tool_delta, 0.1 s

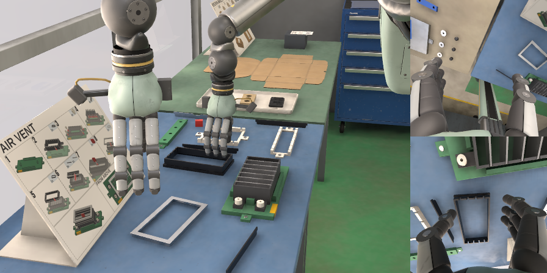R 36 597 1386, -2 100 -5, -33 -5 -94, 87, tips 0 -53 145, 23 52 147, 0 52 147, -23 52 147. L -107 354 756, 0 100 -1, -6 1 100, 126, tips 0 76 145, 23 -74 147, 0 -74 147, -23 -74 147. Base. Camera 679, -1 38 92, 100 2 0

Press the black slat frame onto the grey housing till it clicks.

R474495505502500501521t500488500i500510500m500510500r500510500 L500500500500500500500 B500500500
